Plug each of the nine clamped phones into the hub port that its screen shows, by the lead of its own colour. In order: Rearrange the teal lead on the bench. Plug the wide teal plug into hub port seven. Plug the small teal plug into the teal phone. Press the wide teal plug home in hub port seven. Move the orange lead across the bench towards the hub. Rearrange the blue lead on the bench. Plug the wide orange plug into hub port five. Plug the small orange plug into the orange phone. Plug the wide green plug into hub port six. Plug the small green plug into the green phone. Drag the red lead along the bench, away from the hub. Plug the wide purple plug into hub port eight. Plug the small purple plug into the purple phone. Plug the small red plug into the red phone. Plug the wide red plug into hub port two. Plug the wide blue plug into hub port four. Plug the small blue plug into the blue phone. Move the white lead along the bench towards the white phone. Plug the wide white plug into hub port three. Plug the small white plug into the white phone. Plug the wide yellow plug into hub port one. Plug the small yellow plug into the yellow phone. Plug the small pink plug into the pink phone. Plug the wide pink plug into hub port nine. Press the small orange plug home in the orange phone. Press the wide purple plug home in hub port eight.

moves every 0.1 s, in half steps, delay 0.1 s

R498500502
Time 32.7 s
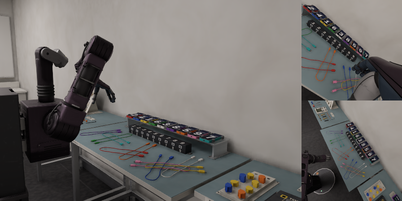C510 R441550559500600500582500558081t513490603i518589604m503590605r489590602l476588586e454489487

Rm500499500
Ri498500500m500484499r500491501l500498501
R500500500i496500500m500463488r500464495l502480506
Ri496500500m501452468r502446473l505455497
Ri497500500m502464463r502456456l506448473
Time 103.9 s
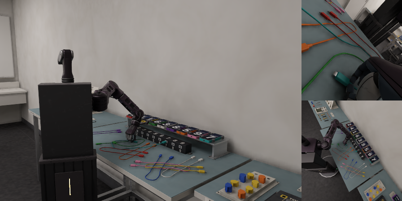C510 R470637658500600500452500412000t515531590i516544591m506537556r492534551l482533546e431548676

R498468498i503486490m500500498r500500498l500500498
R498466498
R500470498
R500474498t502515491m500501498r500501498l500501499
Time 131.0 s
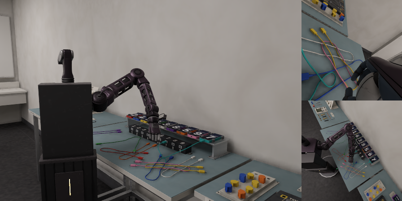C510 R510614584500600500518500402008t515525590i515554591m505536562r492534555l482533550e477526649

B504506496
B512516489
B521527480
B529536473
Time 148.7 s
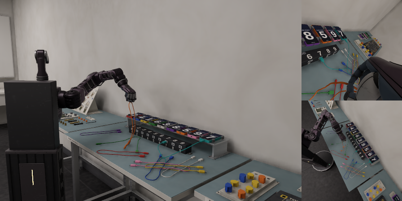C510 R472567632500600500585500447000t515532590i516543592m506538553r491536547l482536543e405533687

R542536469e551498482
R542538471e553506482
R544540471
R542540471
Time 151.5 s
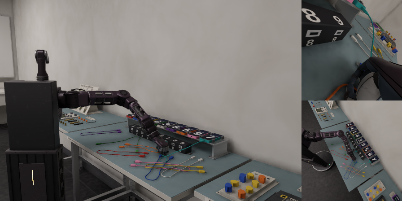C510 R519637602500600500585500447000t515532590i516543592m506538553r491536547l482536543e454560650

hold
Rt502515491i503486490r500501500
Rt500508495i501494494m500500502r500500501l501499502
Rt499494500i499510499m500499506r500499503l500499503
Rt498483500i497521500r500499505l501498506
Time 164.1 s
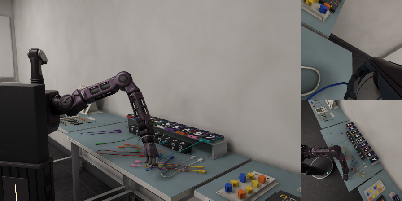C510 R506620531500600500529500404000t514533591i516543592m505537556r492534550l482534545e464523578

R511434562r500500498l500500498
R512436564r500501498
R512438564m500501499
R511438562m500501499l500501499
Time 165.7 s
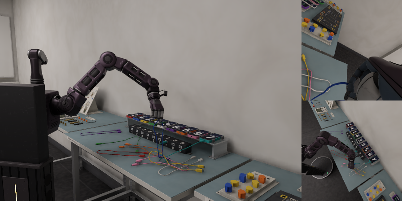C510 R512574560500600500529500404000t514533591i516543592m505538553r491536547l482535543e443500589

R497464506
R498462504e491496505
R498464504e492500513
R499464506
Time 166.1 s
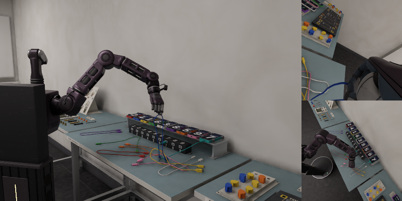C510 R512566561500600500529500404000t514533591i516543592m505538553r491536547l482535543e441499591

R499464506
R500464504
R500464504
R498464504
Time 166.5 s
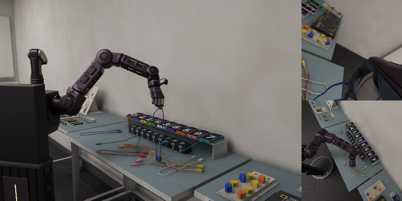C510 R513559562500600500529500404000t514533591i516543592m505538553r491536547l482535543e439498590

R497462506e495500511
R499462506
R499466506
R498468504
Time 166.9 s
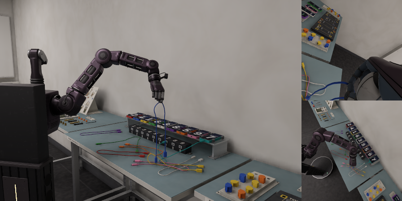C510 R513551564500600500529500404000t514533591i516543592m505538553r491536547l482535543e438497591

R498472502e499502506
R498484502e501504506
hold
R498498502
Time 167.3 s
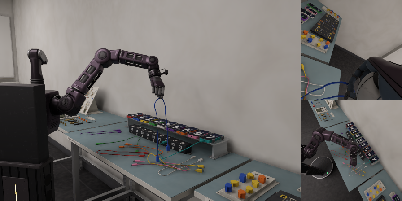C510 R513547564500600500529500404000t514533591i516543592m505538553r491536547l482535543e437497592

hold
hold
hold
hold
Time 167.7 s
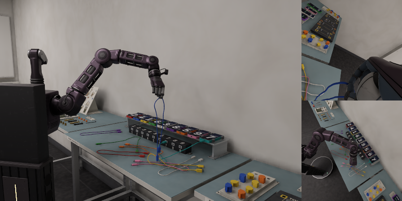C510 R513547564500600500529500404000t514533591i516543592m505538553r491536547l482535543e437497592

hold
hold
hold
hold
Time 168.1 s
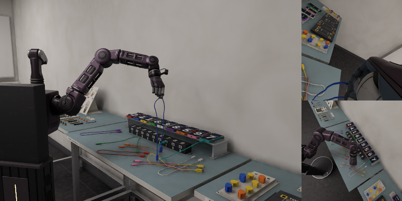C510 R513547564500600500529500404000t514533591i516543592m505538553r491536547l482535543e437497592

hold
hold
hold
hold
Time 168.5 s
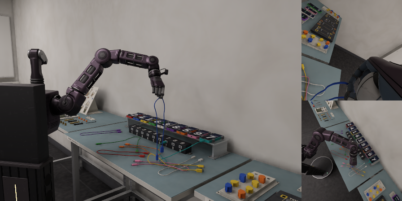C510 R513547564500600500529500404000t514533591i516543592m505538553r491536547l482535543e437497592

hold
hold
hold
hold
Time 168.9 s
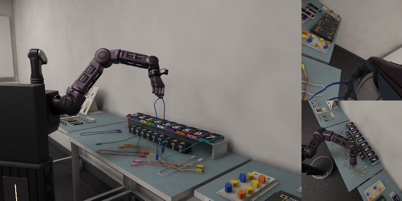C510 R513547564500600500529500404000t514533591i516543592m505538553r491536547l482535543e437497592

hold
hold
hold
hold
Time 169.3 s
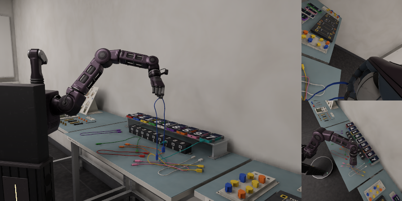C510 R513547564500600500529500404000t514533591i516543592m505538553r491536547l482535543e437497592

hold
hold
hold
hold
R494500503
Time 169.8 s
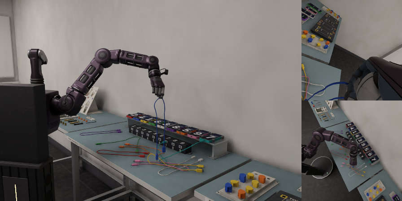C510 R513547564500600500529500404000t514533591i516543592m505538553r491536547l482535543e437497592

R473500519498496500500
R449498536498492500500
R429496550500492500500
R418498558500492500500
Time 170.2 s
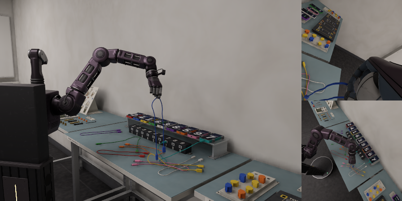C510 R506547569500600499532499405000t514533591i516543592m505538553r491536547l482535543e427493597

R418500560500490500500
R418500560500490500500
R418498558502490502500e419488518
R418498558502490502500e424482495
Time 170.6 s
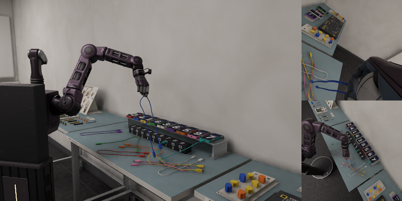C510 R489548582501600499539499408000t514533591i516543592m505538553r491536547l482535543e409490604

R418500558500490502500e429478475
R418502556500490500500e436480466
R426516547500492500500e450484468
R440534533500492502500e469488470
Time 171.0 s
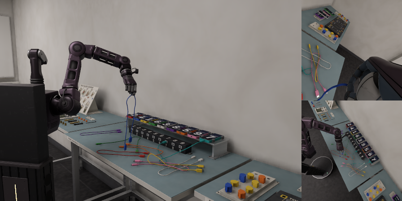C510 R472548594501600499546499411000t514533591i516543592m505538553r491536547l482535543e394487599

R476546499e506486466
R510550465e541484459
R527544447502500500500e554486452
R529534443e544494471
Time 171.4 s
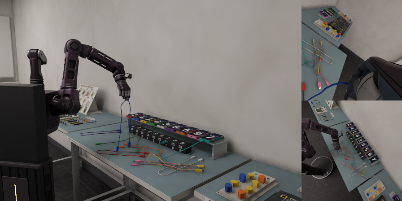C510 R469558592500600499548499412000t514533591i516543592m505538553r491536547l482535543e400484591

R525528447e530504504
R522528450500500500500e523510527
R524530451e531512528
R526534449e539512513
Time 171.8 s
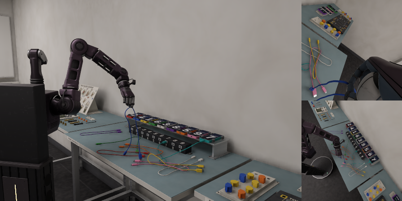C510 R475565580500600500548500412000t514533591i516543592m505538553r491536547l482535543e406485593

R526536449e546510504
R524536451e546510500
R524536453e550514500
R524538455e552518500
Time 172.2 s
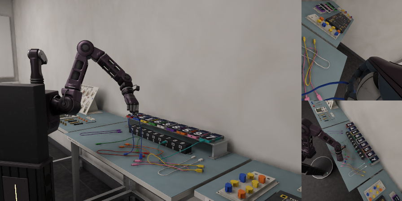C510 R481573570500600500548500412000t514533591i516543592m505538553r491536547l482535543e417488593

R523542457e554520501
R521544456
R521544456
R521544456
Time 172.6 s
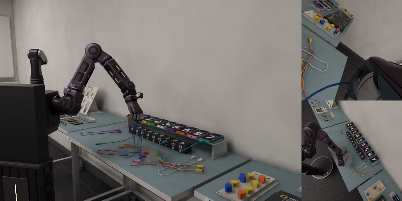C510 R486582560500600500548500412000t514533591i516543592m505538553r491536547l482535543e429492593

R519544460
R519546460
R519548462
R519548462
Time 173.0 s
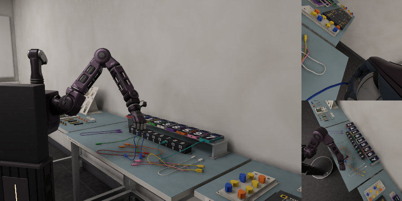C510 R491592551500600500548500412000t514533591i516543592m505538553r491536547l482535543e441500593

R519550464
R517552464
R516552466
R516552468
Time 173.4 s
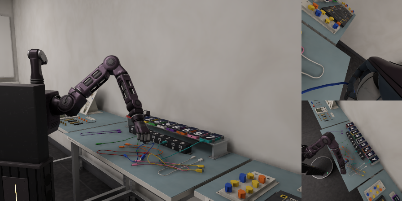C510 R495604543500600500548500412000t514533591i516543592m505538553r491536547l482535543e452511592

R516554470
R514556469
R514558471
R513558473
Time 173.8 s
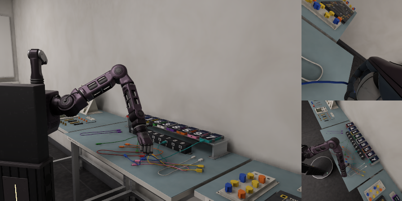C510 R499616536500600500548500412000t514533591i516543592m505538553r491536547l482535543e461523591

R511558477
R509558479
R508554483
R506550485
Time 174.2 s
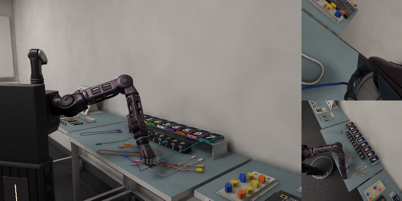C510 R502629531500600500548500412000t514533591i516543592m505538553r491536547l482535543e467537589

R503542488
R501530492
R500516498
hold
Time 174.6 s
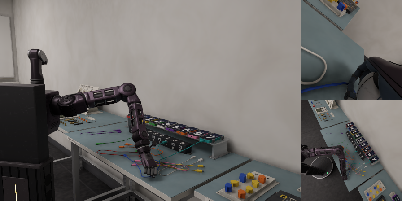C510 R503637529500600500548500412000t514533591i516543592m505538553r491536547l482535543e469544588

hold
hold
hold
hold
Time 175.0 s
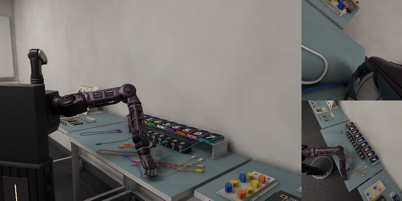C510 R503637529500600500548500412000t514533591i516543592m505538553r491536547l482535543e469544588

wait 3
R498498504
Rt501509494i502492493m500500501r500500501l500500501
R496500503t500495500i499508498m500500505r500498505l501498502
Rt499483501i498520500m500498506l501498506
R498498502t499479501i497522500m500499507r500499507l500499504
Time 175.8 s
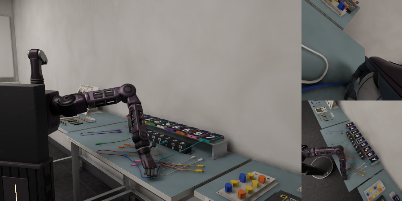C510 R503637529500600500548500412000t514532590i516546590m505537556r491535549l482534544e469544589

Rt499484500l500500502
R498484500i499506500m500501503l500500501
R498470500l500500501
R498460502m500500501
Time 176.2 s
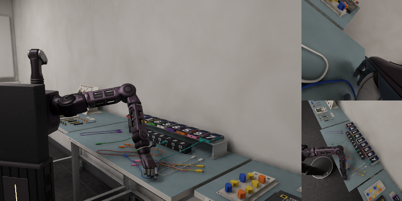C510 R503635529500600500548500412025t513513591i513566592m505537562r491534555l482533548e468541588

R498456502l501500501
R498452500l501500501
R498454504500496500500
R492466519500480500500l500500501
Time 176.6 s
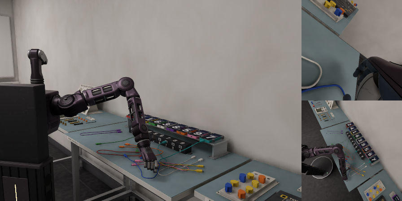C510 R503626529500600500549500413026t513513590i513565592m505537562r491534555l482533549e466531587

R485476538500462500500
R481480554500446500500
R480480562500438500500e480512562
R480480564500436500500e482510546
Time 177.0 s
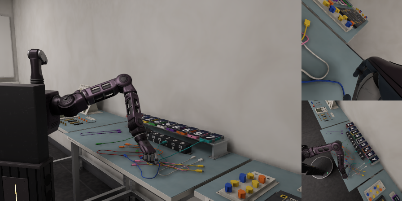C510 R500621538500600500573500432026t513513590i513565592m505536562r491534555l482533550e462532599

R480478562500434500500e483504536
R480478564500432500500e484500528
R478478566500432500500e485496522
R478478566502434500500e486492516
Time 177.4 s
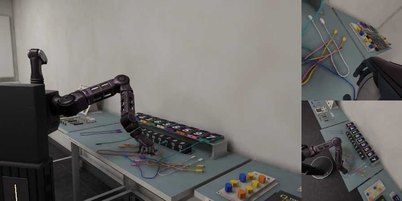C510 R496616552500600499597500475026t513513590i513565592m505536562r491534555l482533550e458533607

R480478564502434500500e488490513
R480478564502432500500e489490511
R480478564502432500500e490476501
R480478566500434500500e486448482
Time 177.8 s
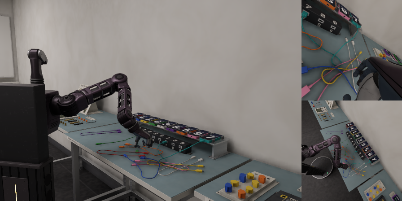C510 R492612566501600499597500524026t513513590i513565592m505536562r491534555l482533550e455530610

R480478566500434500500e484430466
R481478560500438500500e484440468
R483480556502442502500e485454474
R486484547502452502500e489466478
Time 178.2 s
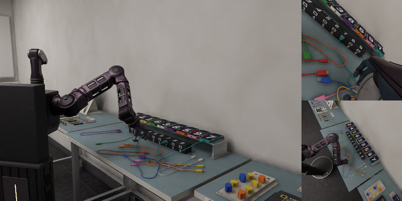C510 R488607579501600499575500566026t513513590i513565592m505536562r491534555l482533550e451517604

R488488535500464500500e490478487
R492492519500480500500
hold
R498500502
